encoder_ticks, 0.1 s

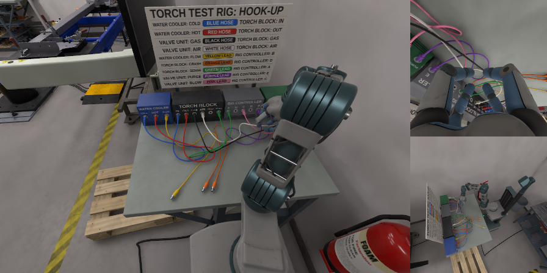R joints 14 29 1 115 -35 56 -116, 535 -163 155, 25 21 -95, -26 95 14, 33, tips 0 -26 157, 26 0 157, 0 26 157, -26 0 157. Torso joints 578. Base. Head -6 49. Camera 18 155 688, 66 -7 -75, -10 -100 0
2213,2375,2063,3356,1646,2689,723,33,0,-26,157,26,0,157,0,26,157,-26,0,157,578,0,0,2048,1983,2601

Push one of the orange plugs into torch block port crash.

2196,2330,2031,3388,1635,2786,617,33,0,-26,157,25,0,157,0,26,158,-26,0,157,578,0,0,2048,1982,2601
